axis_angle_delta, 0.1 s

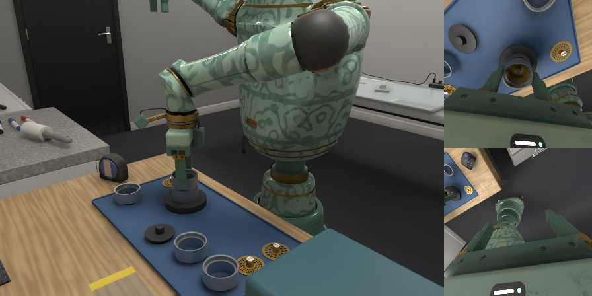R 353 -212 415, -1 0 -100, 0 -100 0, 110. L 439 215 70, 0 0 -100, -50 -87 0, 57. Base. Camera 670 907 426, -39 -84 -37, -91 42 0

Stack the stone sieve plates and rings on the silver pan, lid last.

right position: 0.0 0.0 0.0
left position: 0.0 0.0 -0.4; rotation: -0.21 -0.86 0.46 0.1; gripper: 4.7
base: 0.0 0.0 0.0
